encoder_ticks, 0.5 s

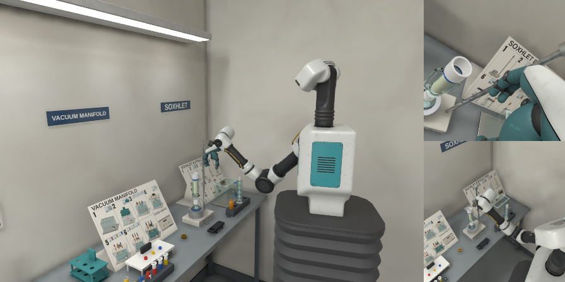R joints 35 20 103 -2 -103 19, 525 -397 334, -1 -11 -99, 88 -47 4, 56, tips 15 13 124, 23 85 126, 6 84 125, -10 41 65, -21 39 59. Torso joints 455. Base. Camera 90 1046 766, 28 -94 -19, -96 -29 -1
2441,2272,3219,2025,876,2264,56,15,13,124,23,85,126,6,84,125,-10,41,65,-21,39,59,455,0,0,2048

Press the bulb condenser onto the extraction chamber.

2364,2406,3234,2070,842,2527,60,16,9,124,23,84,125,6,85,125,-10,41,67,-21,39,60,455,0,0,2048
